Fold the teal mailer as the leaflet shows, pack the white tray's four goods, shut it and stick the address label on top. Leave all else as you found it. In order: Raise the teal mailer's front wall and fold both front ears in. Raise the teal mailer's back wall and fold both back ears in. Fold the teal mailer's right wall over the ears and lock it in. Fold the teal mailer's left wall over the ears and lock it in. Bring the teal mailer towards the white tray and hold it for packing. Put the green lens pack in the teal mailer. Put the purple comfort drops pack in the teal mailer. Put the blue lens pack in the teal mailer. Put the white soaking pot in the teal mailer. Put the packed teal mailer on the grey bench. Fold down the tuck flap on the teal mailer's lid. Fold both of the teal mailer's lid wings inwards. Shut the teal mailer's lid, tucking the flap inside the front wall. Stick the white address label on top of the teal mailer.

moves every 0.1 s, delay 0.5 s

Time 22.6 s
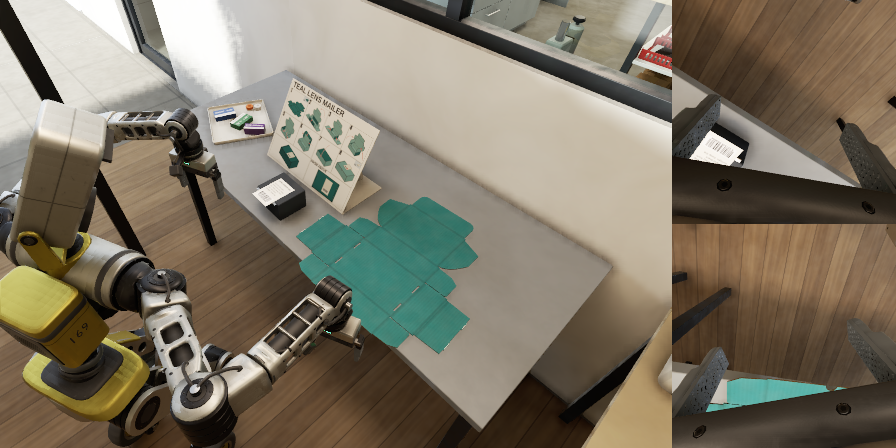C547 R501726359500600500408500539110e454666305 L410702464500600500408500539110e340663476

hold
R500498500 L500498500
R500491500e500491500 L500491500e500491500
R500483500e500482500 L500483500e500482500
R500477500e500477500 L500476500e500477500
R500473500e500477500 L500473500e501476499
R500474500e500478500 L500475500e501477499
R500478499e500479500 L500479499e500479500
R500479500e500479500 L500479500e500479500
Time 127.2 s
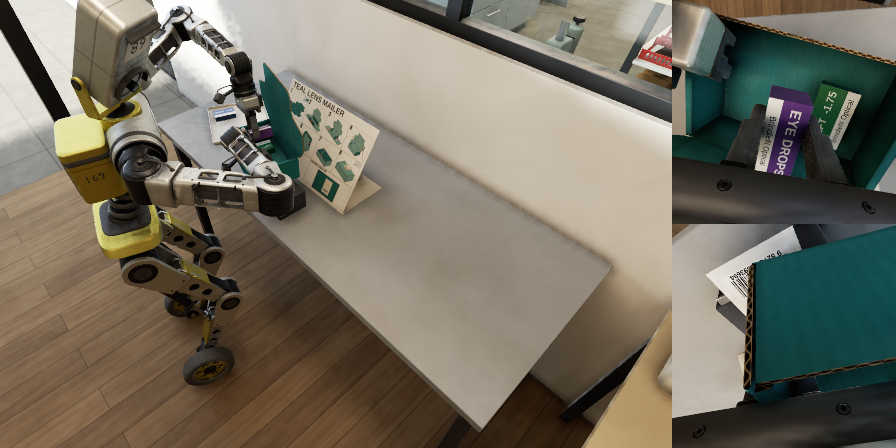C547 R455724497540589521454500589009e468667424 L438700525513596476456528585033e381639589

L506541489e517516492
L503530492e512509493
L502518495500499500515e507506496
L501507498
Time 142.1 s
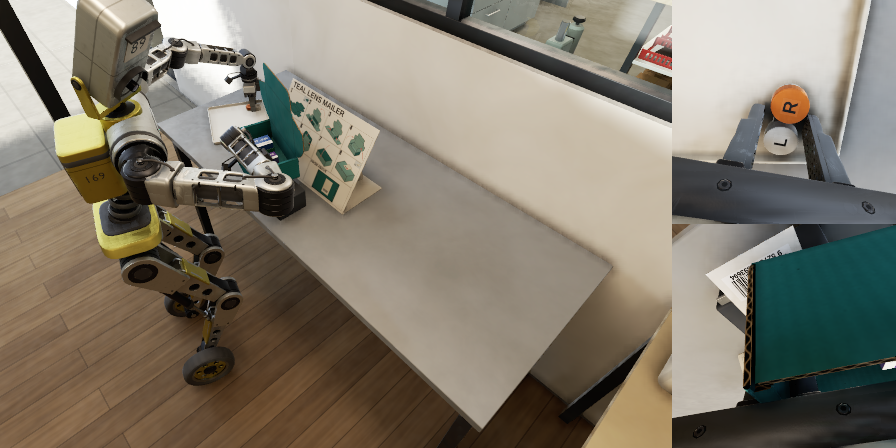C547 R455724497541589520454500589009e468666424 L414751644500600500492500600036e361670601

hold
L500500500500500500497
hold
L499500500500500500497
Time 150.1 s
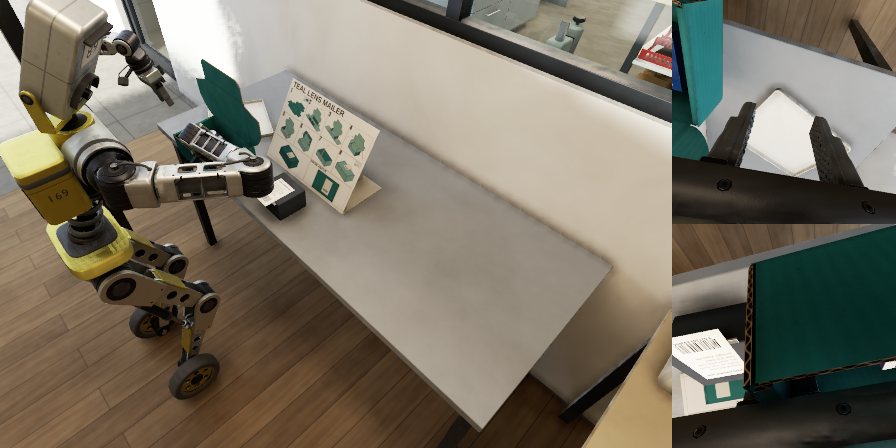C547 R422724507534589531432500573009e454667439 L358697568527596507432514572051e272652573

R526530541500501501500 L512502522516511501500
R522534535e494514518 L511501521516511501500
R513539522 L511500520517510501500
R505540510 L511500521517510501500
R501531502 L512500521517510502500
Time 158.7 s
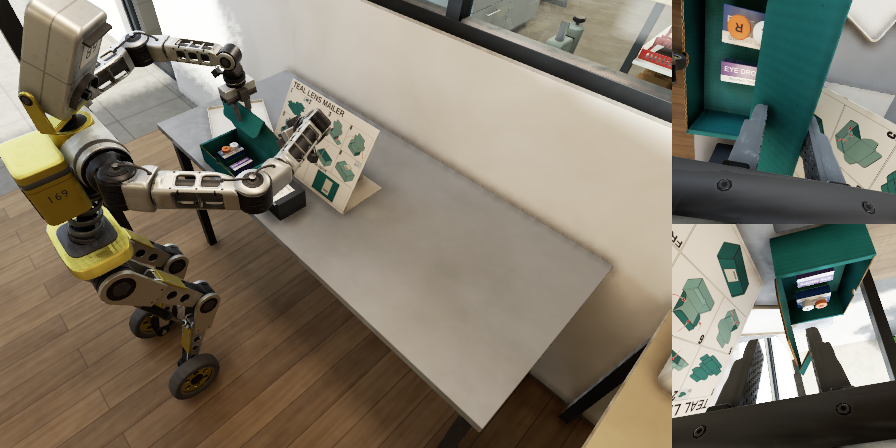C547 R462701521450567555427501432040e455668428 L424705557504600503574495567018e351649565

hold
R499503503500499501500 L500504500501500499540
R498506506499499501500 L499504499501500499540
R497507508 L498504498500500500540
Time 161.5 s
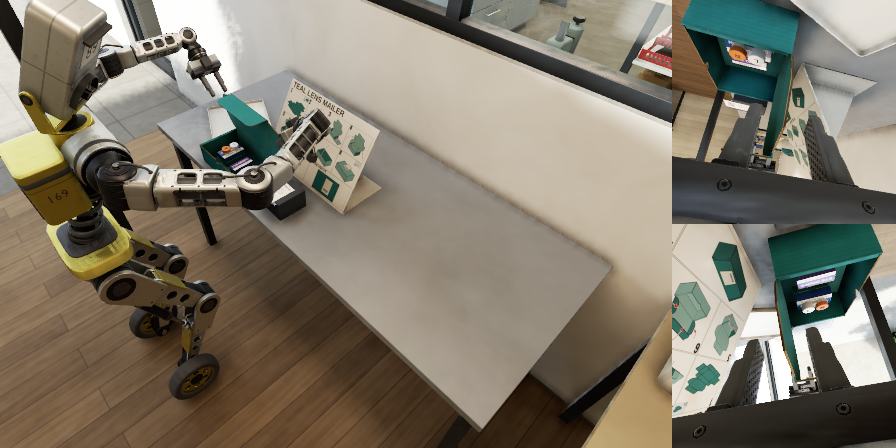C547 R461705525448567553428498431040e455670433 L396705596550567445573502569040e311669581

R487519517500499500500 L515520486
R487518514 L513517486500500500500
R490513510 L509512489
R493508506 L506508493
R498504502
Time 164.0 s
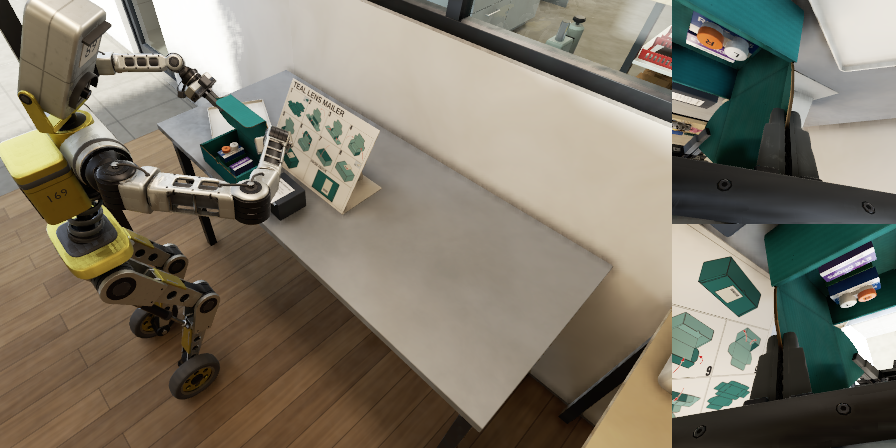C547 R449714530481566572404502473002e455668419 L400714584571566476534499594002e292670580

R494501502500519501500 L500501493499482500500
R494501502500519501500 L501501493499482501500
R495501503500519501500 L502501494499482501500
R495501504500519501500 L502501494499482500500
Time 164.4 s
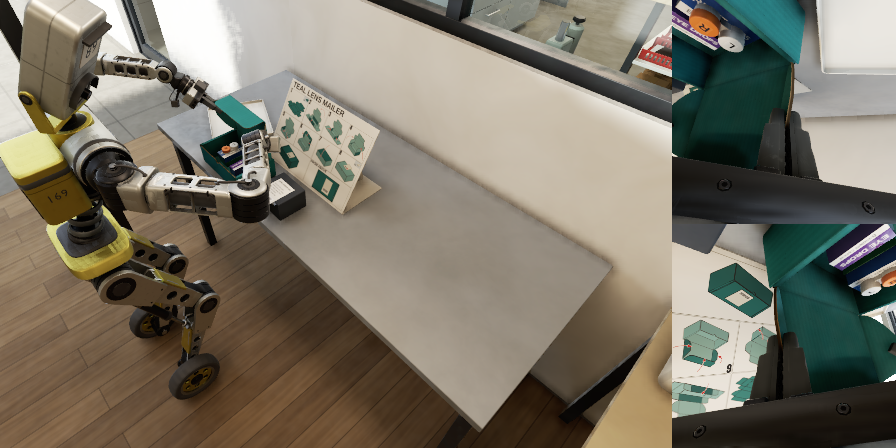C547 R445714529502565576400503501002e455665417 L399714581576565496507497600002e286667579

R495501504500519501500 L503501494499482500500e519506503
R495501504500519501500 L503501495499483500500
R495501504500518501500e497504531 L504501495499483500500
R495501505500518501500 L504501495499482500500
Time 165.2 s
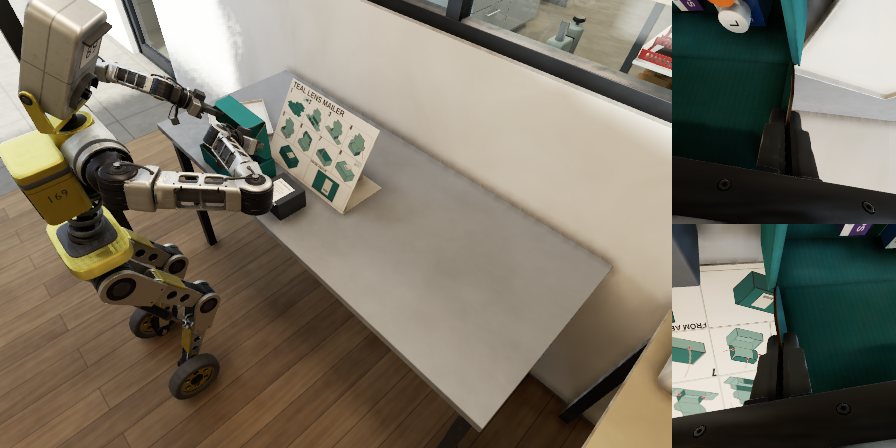C547 R440714530542564564416501554002e454674432 L400714576568564535455499589002e293671581

R492508495509503489500 L494508493509497489500
R491510493511500487500e496513502 L492510493511500487500e492516497
R492511493511500486500e495513503 L492511493512500487500e493517496
R492512494511500486500e494515504 L492512493512500487500e495519494
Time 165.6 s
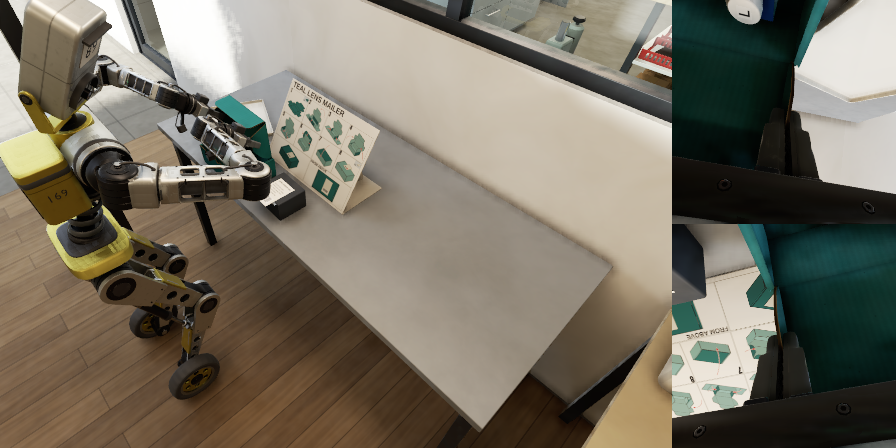C547 R438714532558564550434500576002e451677446 L401714573557564552432500574002e306675581

R492512494511500486500e492517505 L492512494511500487500e496521493
R493513494511500486500e492517506 L494513494511500487500e497521493
R494512495511500487500 L495512495511500487500e499520492
R496508497507500492500 L497508496507500492500
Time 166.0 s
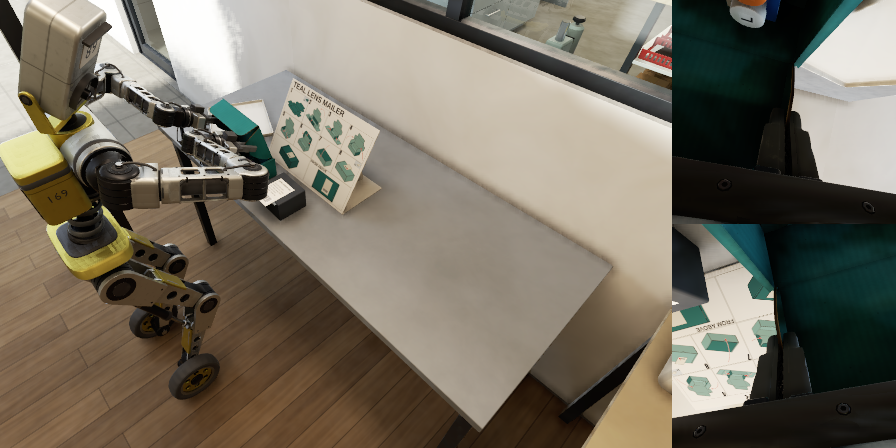C547 R434717530570546555439498579002e448682451 L399717571563546563429502570002e308681580

hold
hold
hold
L499500499499500501518
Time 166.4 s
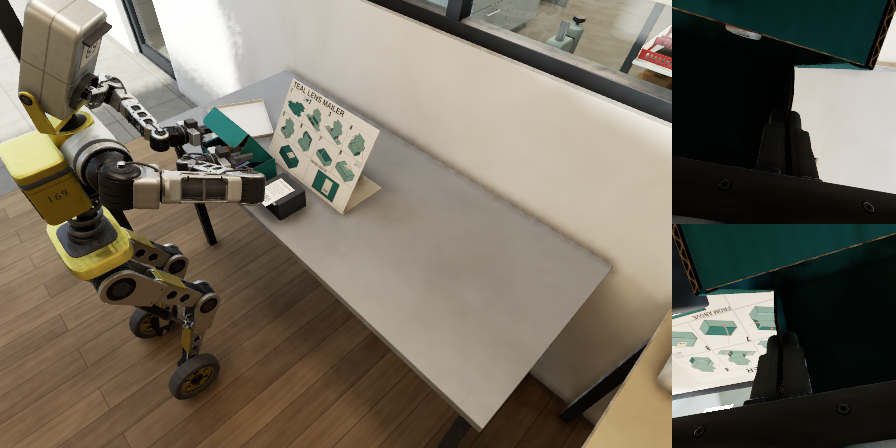C547 R431722528577519561438497578002e445689453 L396722568570519569429504570002e306690577

L496500496500501501500
L485498488501502501500
L473495480501503501500
L467494479501503502500e481497501
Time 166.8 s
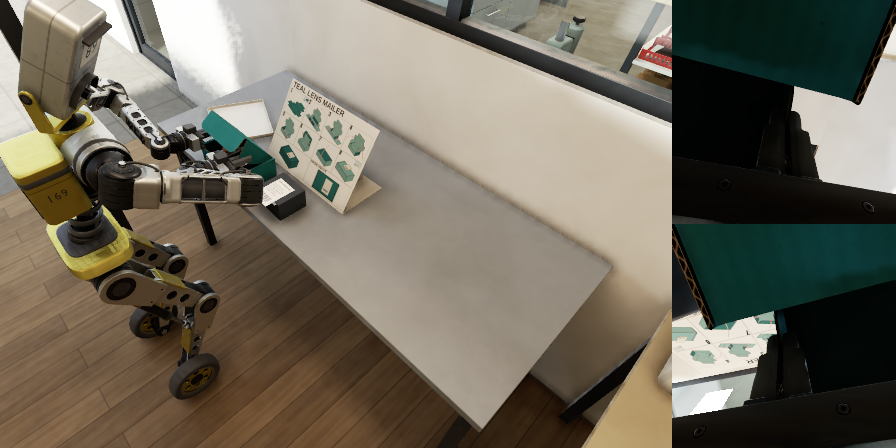C547 R431723527578513562438496578002e443691454 L395723567570513570429504570002e306693575

L467494486501503502500e478492502
L475493511500503504500e466478505
L485494534499504507500e456463506
L500494537499507511500
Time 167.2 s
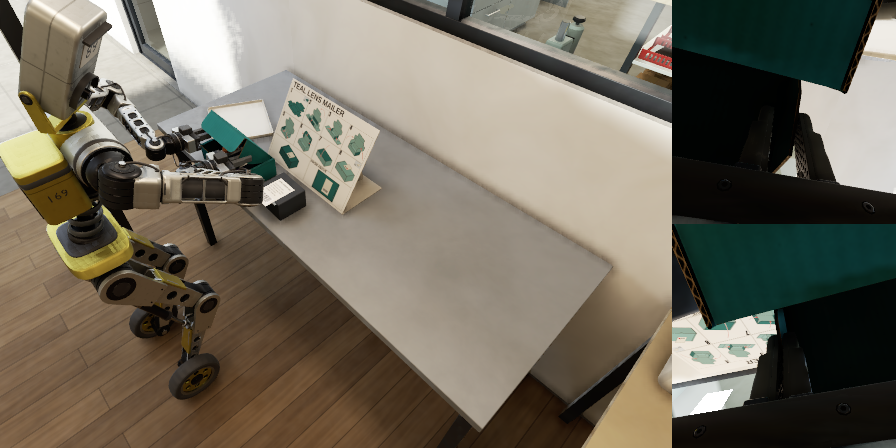C547 R431723527577514562438496578002e443691454 L391722564572514569431503572020e304694575

L510493528500511514500
L515493522500512515500
L515493520500513515500
L514491516500513514500
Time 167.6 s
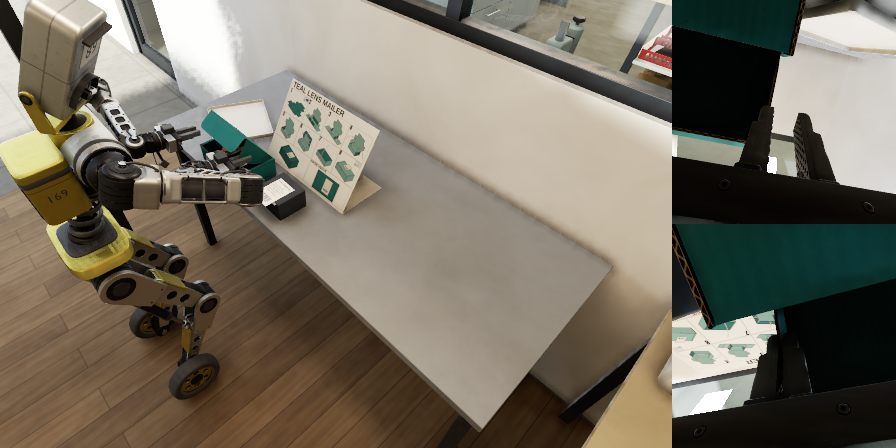C547 R431723527577514562438496578002e443691454 L379720563574518565434499575020e293689576

L512490512500513514510
L509489507500513515500
L506487504500513515500
L504486500499513515500
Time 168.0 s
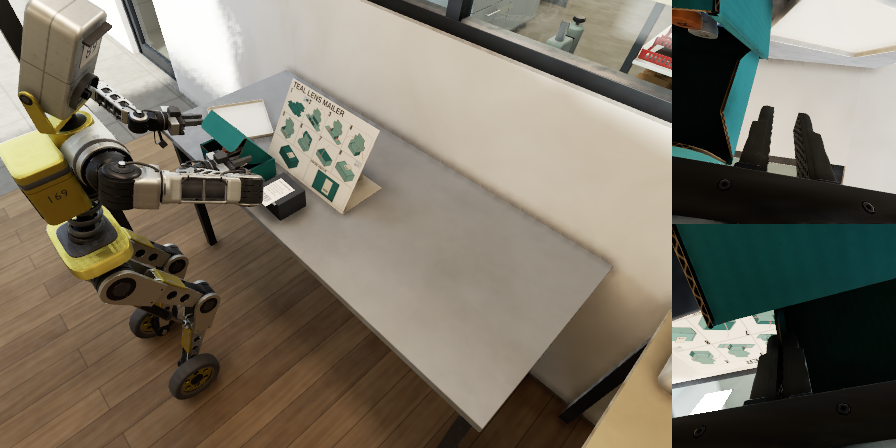C547 R431723527577514562438496578002e443691454 L383717575578534553448488584020e280675577

L503485498499513515500
L503485497500513515500
L502485497500513515500e510478502
L502485496500513515500
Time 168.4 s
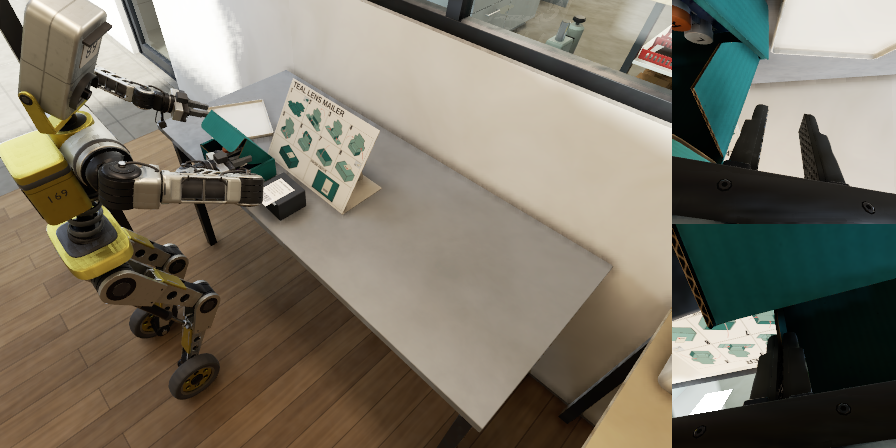C547 R431723527577514562438496578002e443691454 L387712579578550538469479593030e277666576

L501485496500513515500
L502486494500513515500
L503487492500513515516
L505490489500514515500
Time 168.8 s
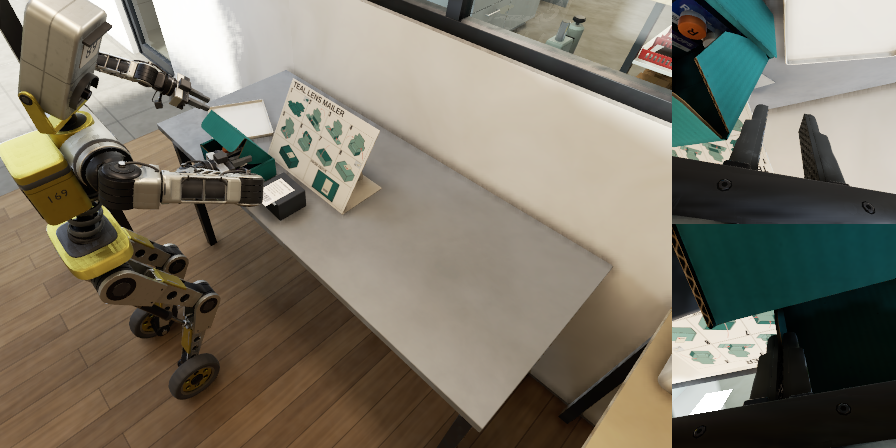C547 R431723527577514562438496578002e443691454 L389705579571566523492475597030e279658577

L507492487500513515500
L510496484500513515500
L513499480500513515500
L516504475500513514500
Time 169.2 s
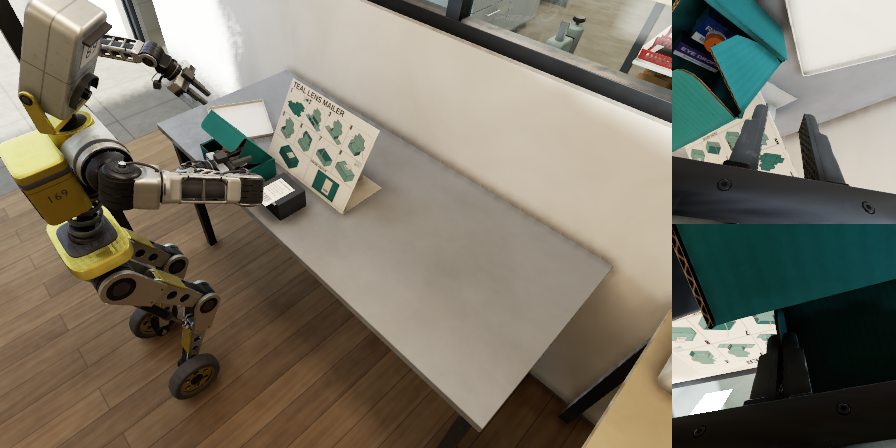C547 R431723527577514562438496578002e443691454 L390699577558581511516476596030e285650578

L518507472500513514500e548486493
L519508471500513514500e551489490
L520507471501512514500
L519508471500512515500
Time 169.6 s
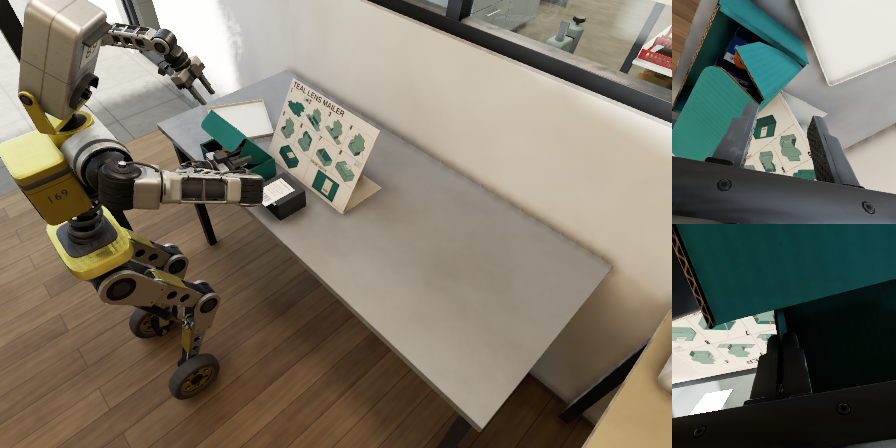C547 R431723527577514562438496578002e443691454 L393696571540592500539483590046e297643579

L519508472500513515500
L518510474500512513500
L517513478500510511500
L512518489500507507500e528508485
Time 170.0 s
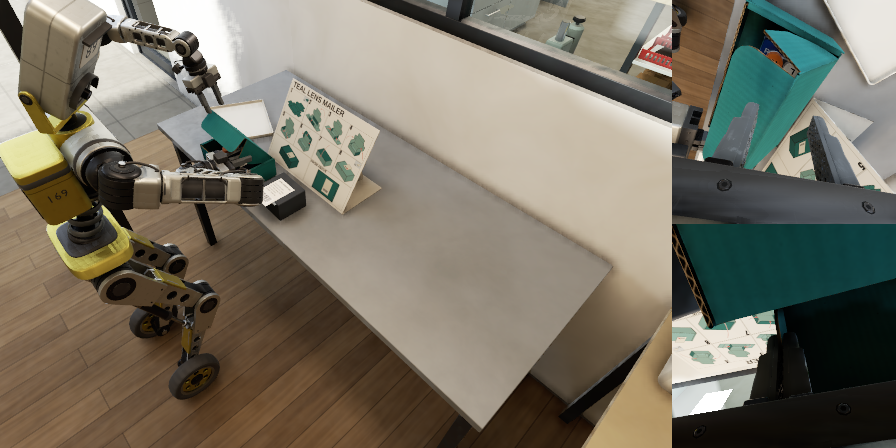C547 R431723527577514562438496578002e443691454 L401698559519598494558494581046e318638577

L508521499
L504518504
L503512503
L502506502
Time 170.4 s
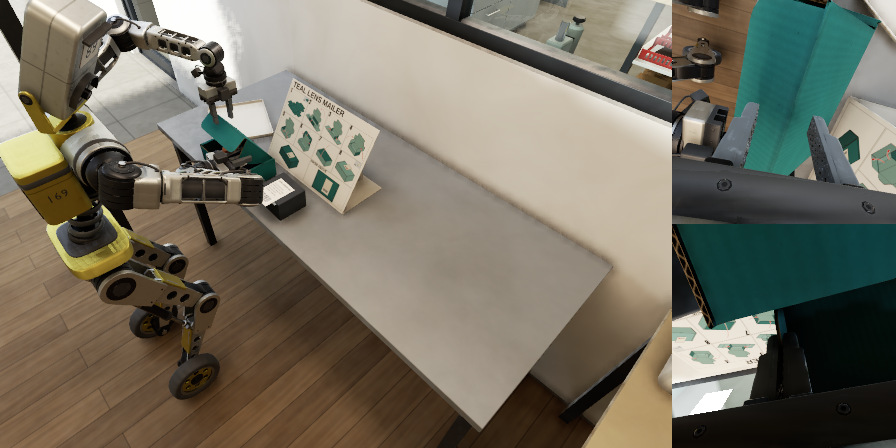C547 R431723527577514562438496578002e443691454 L409702548497600493572507569046e339639570

hold
hold
R499500499500500500518
R496500497
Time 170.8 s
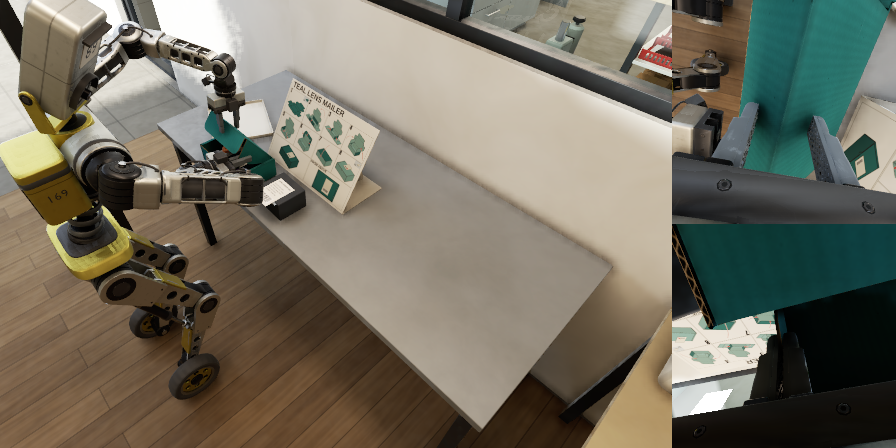C547 R431723527577514562438496578002e443691454 L412710547492599493575511566046e347643566

R486498487499499500500
R476495477498497499504e498513489
R474494470497496498500e497520481
R481495468496497496506e497521476
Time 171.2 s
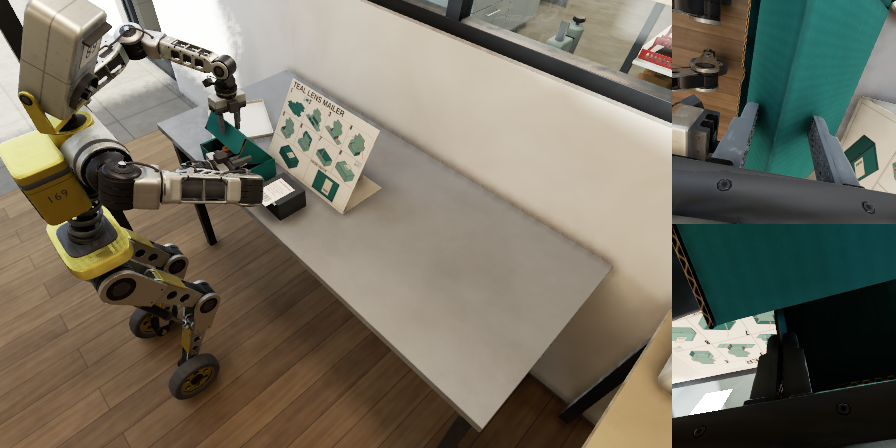C547 R431723527577514562438496578002e443691454 L413710547492599493574511566046e348643566

R502497467492499493500e503514463
R522499467488500490500e509504450
R525501472486499488500e508499451
R516502478485498488500e502501461
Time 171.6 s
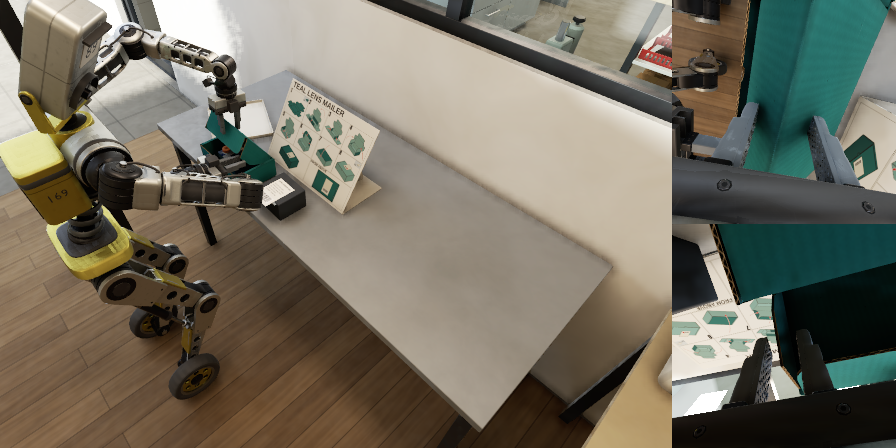C547 R423722520575514564435498576024e443694452 L413710547492599493574510566047e348643566

R508503483485498488500e498504470
R503504485485498488500e495507475 L499502500501500499500
R501504487486498488500e494507478 L496507497505500494500
R499504489486497488500e493507479 L492513493510500489500
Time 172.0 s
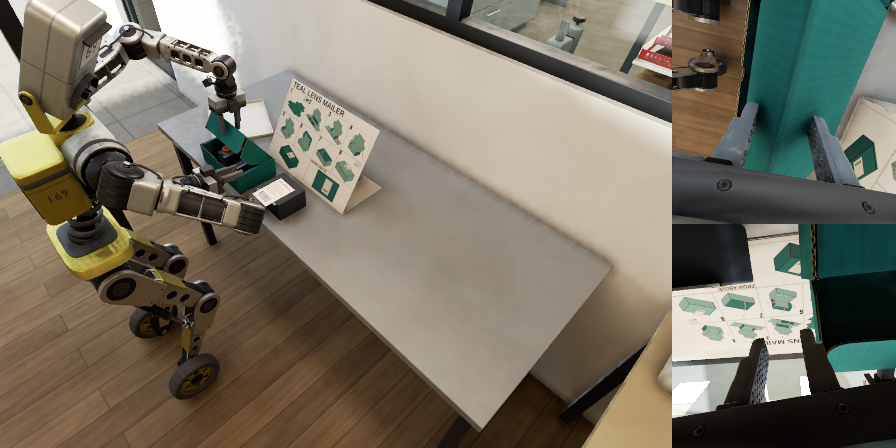C547 R426721506576514564435516574030e444700436 L413710547492599493574510566047e347643566

R498504490485497489500e494506482 L490516492512500487500
R498505490485497489500e498501489 L490517492512500486500
R499505490485497488500 L491518493512500486500
R500504490486497488500 L491518493511500487500
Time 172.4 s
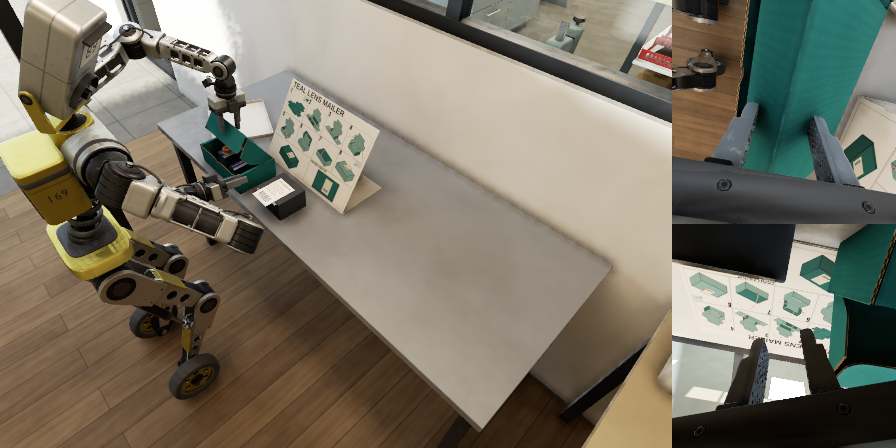C547 R430722499576515563438543565030e444701422 L413711547494600495575508566047e347643566

R500504490486497489500 L493517494511500487500
R500504490485497489500 L494517495511500488500
R501505490485497489500e498499486 L496518496510500488500
R502505490485497489500e498497485 L496517497508500490500e511507494
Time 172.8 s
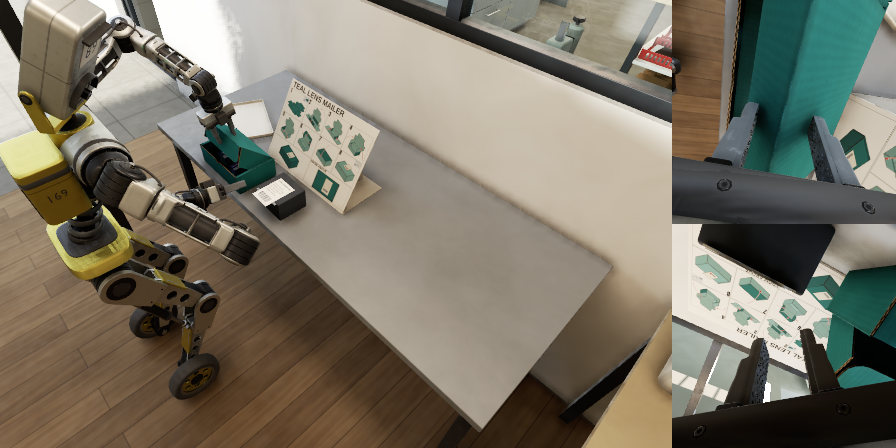C547 R429724494576515564445566550030e442703415 L409717543514598513573481565047e342639568

R503504490485496489500e501494489 L497513497501500499500e507503498
R504504490486496489500e503491492 L497508498493500509500e500501500
R505505489486497489500 L498506498488500514500e496502503
R506505489485497488500 L498505499487499515500e497504504
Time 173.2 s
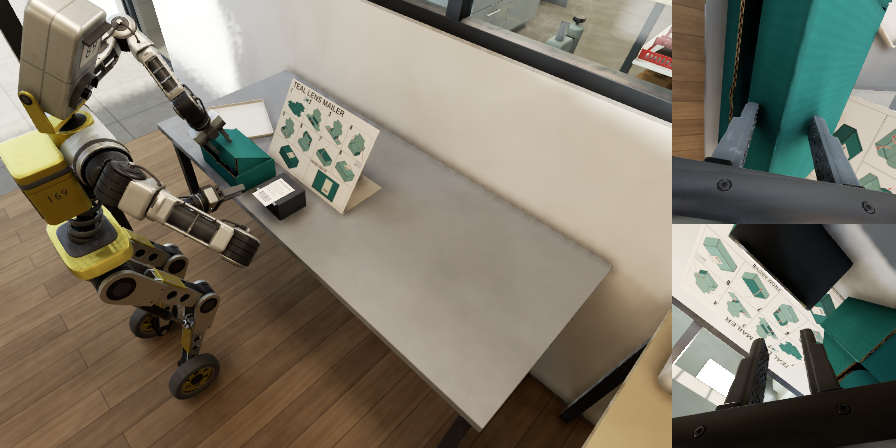C547 R429726490575515564456584531030e443701412 L406724541532590529568456560047e342638567

R508504490485497488500 L498507498487499515500e500509504
R509504491487497490500 L498509498487500515500e502513503
R506503494492498494500 L499509499489500513500
L500508499491500510500
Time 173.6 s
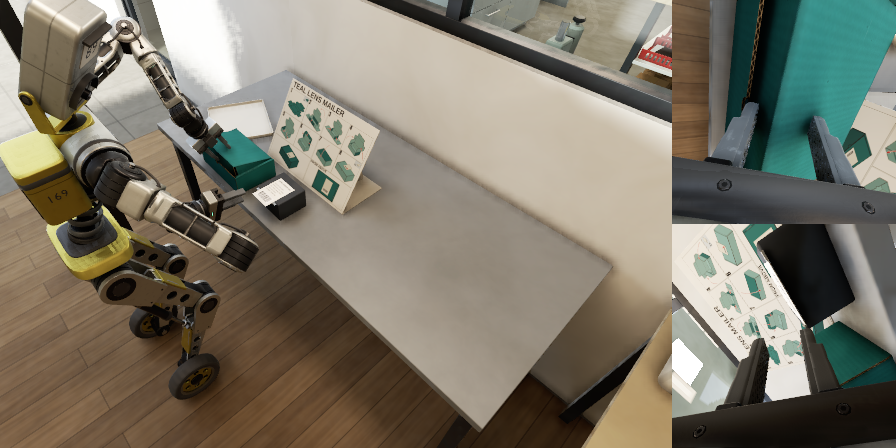C547 R430728485575517565470595510030e443699407 L404729540531591528568459560047e345639566

L500506500
R500500500 L500505500498500502500
hold
L501502500
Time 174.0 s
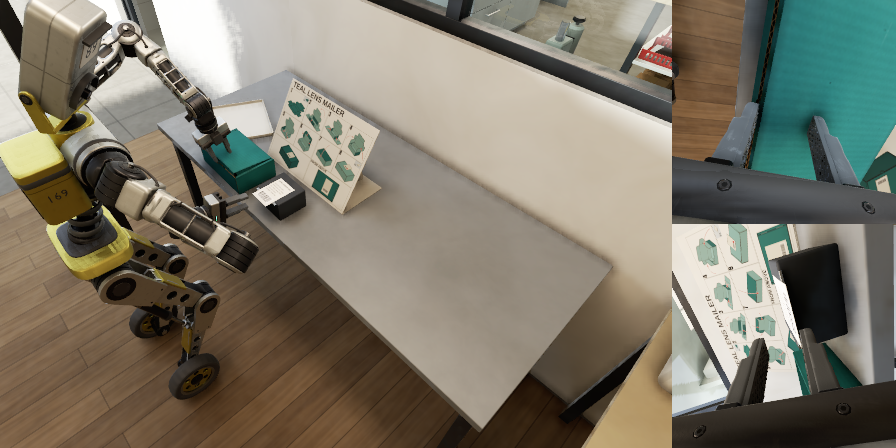C547 R434730481575517564486598490030e444694403 L403732539511599510574486566046e344642568

hold
hold
R511508509503499496500 L501482509499500500460
R521515517505498493500 L502465520498500501460
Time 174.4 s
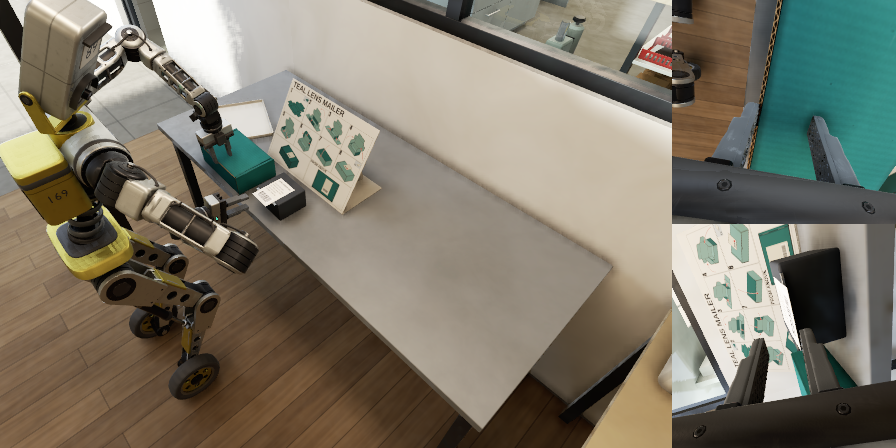C547 R434729481574517565487599489030e444694402 L403734539504600504575494566046e345646568

R523512518504499495500 L504464535498499502460
R518505515 L504475545498500503500e485494507
R512502511500500500500 L503482544498500502500
R508501507 L502487535
L502493519499500501500
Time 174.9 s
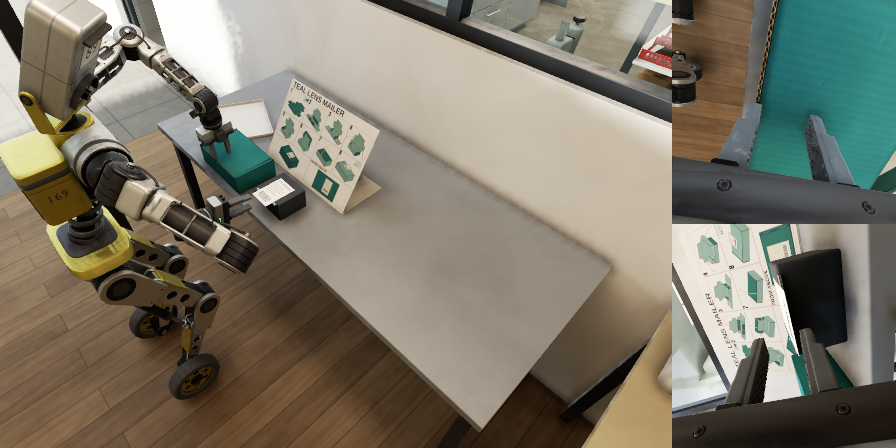C547 R437732483574513566491599492030e444694403 L403729541504600504575495566026e344645569

R501500501 L501498507
hold
R500500500500500500470
hold
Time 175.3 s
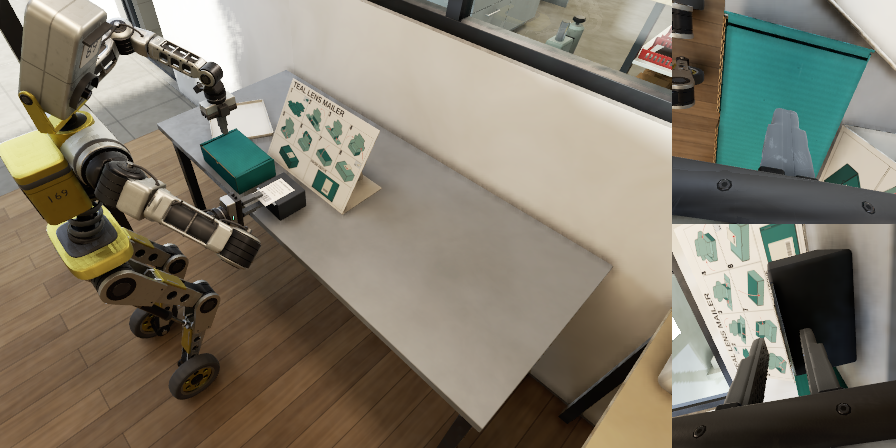C547 R444734489574509566494600494030e445694406 L404719559501600500575499567000e337642572

hold
hold
hold
hold
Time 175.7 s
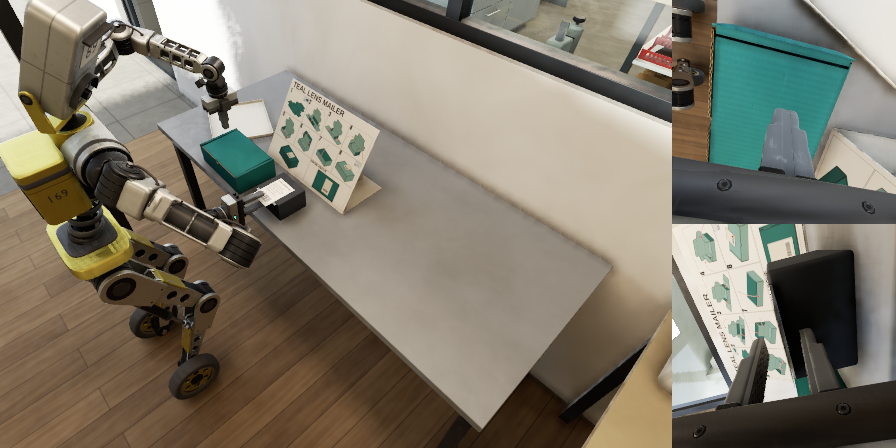C547 R444734490574509566493600494030e445694407 L405718562500600500575500566000e336643573

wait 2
R497493497
R493482495
R486469499e503492499
R483463510e505497512
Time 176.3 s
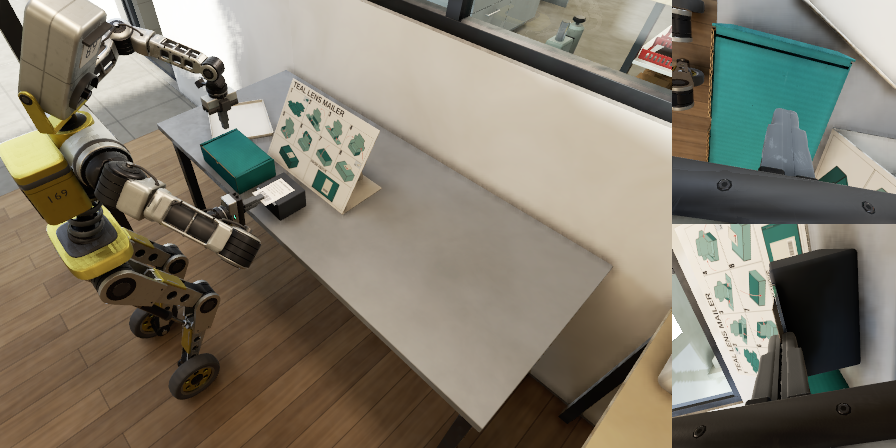C547 R444734490574508566494600495000e445694407 L405718562500600500575500566000e336643573

R484473530e505508533
R485487546e501518551
R481496553e496522560
R476500552e489523560
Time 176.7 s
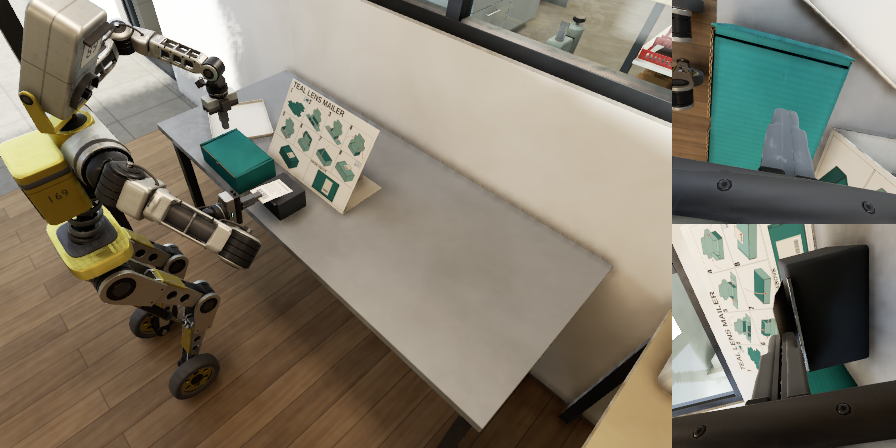C547 R442729489574509566493600494000e446693405 L405718562500600500575500566000e336643573

R471501548
R466503545e472531546
R463504543500500500500e463536538
R464505542e462528537
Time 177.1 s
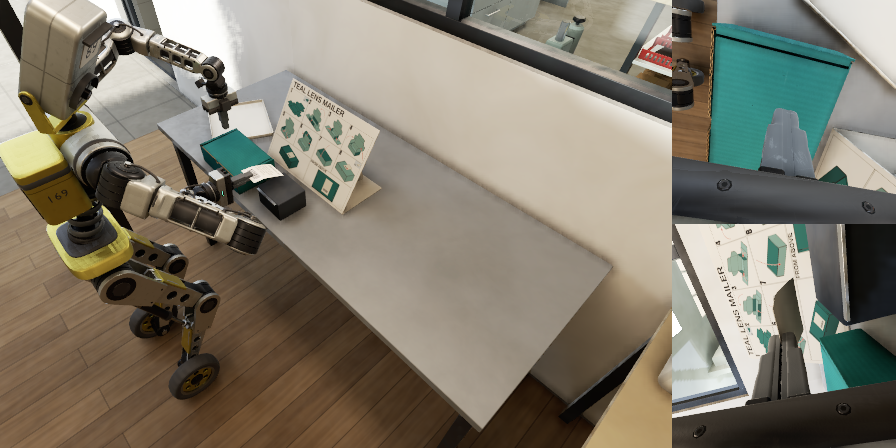C547 R435719503574509566493600494000e447695417 L405718562500600500575500566000e336643573

R469504536e469515535
R476503528
R487502515
R495501505
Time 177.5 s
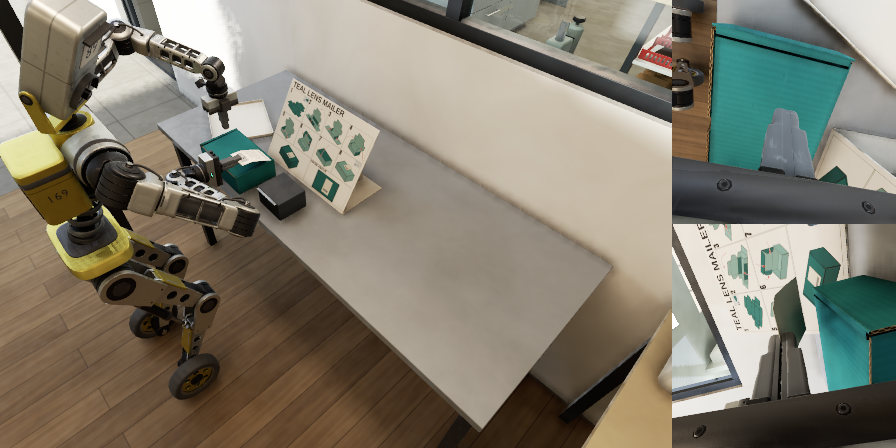C547 R422720523575509566493600494000e439706441 L405718562500600500575500566000e336643573

hold
hold
R501506500
R501511500
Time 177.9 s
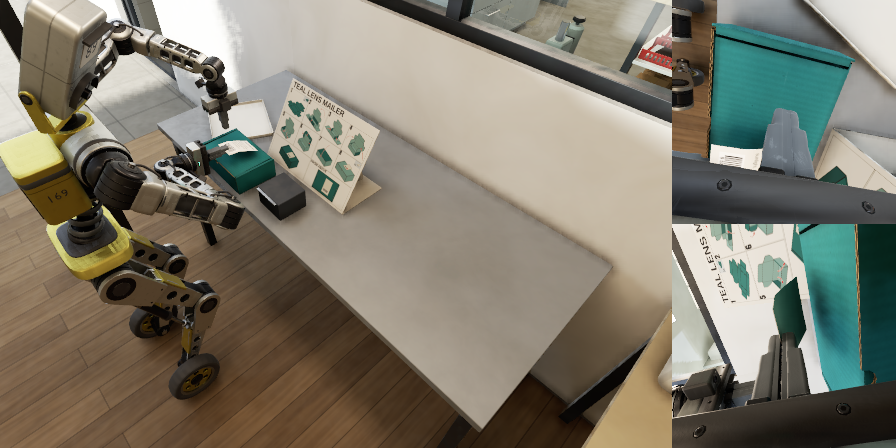C547 R409721537575509566494600494000e425715455 L405718562500600500575500566000e336643573

R500513500499501501500
R500512500498500502500
R500510500495500506500
R500509500492500510500 L502501497
R500507500489500513500 L513509482
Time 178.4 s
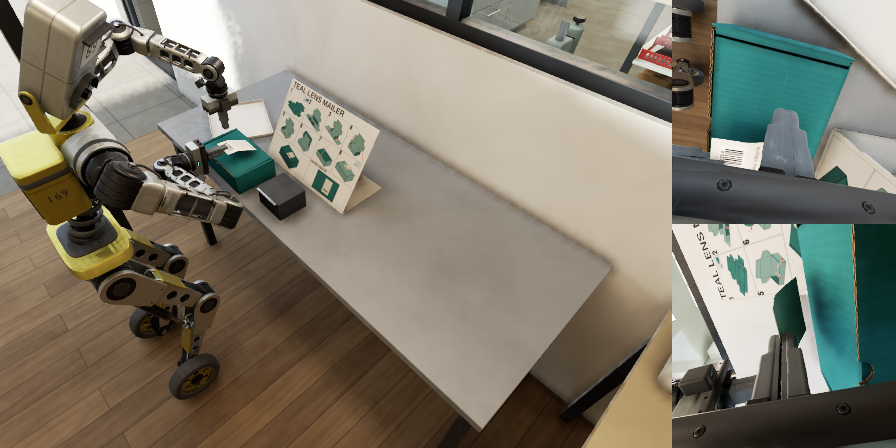C547 R409722538574509566494600494000e424715456 L405718562500600500575500566000e336643573

R501507500488500514500e502498501 L525517467
R501506500488500514500e502497503 L528522463
R501504501490500512500 L524523469
R500502501494500507500 L515521480
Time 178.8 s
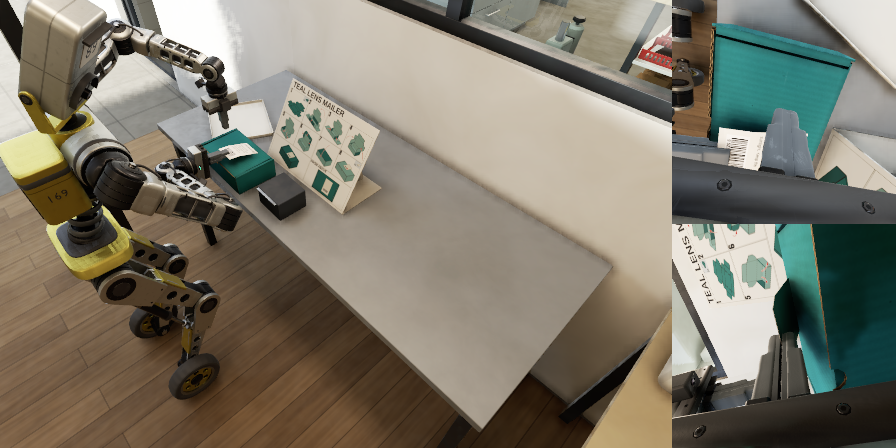C547 R409727538574514565490599490000e423717455 L405718562500600500575500566000e336643573

R500501501498500503500 L508517489e512507492
L503509496
R500500500 L501503499
hold
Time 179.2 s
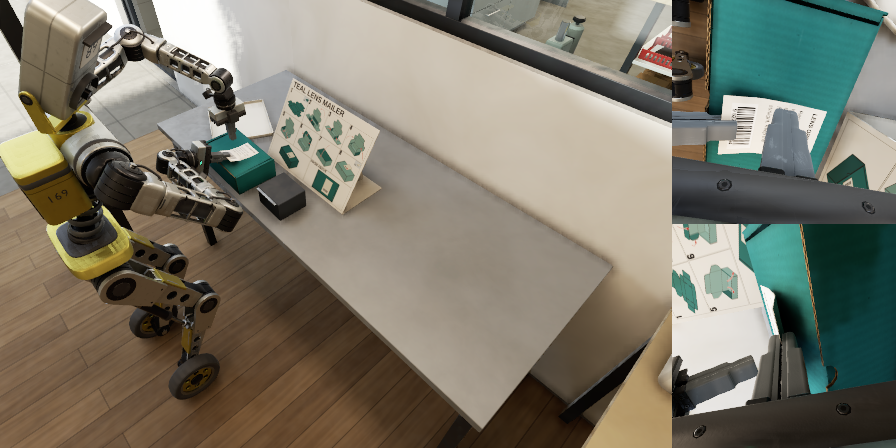C547 R409730538569539561471592474000e423716455 L413724551500600500575500566000e347647568

hold
hold
hold
R501500500
